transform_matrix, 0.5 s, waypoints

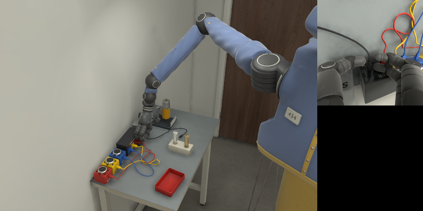R 302 -839 30, 31 13 -94, 84 42 34, 21, tips 0 -23 159, 15 21 160, -15 20 160. Base. Camera 1133 431 1243, -50 -67 -54, -79 61 -2
matrix: -0.441 0.841 0.313 0.302 0.897 0.422 0.130 -0.839 -0.023 0.338 -0.941 0.030; gripper: 0.021; thumb: 0.000 -0.023 0.159; index: 0.015 0.021 0.160; middle: -0.015 0.020 0.160
base: 0.000 0.000 0.000

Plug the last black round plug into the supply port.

matrix: -0.476 0.856 0.202 0.288 0.879 0.465 0.103 -0.824 -0.005 0.227 -0.974 0.071; gripper: 0.022; middle: -0.015 0.021 0.160
base: 0.000 0.000 -0.001
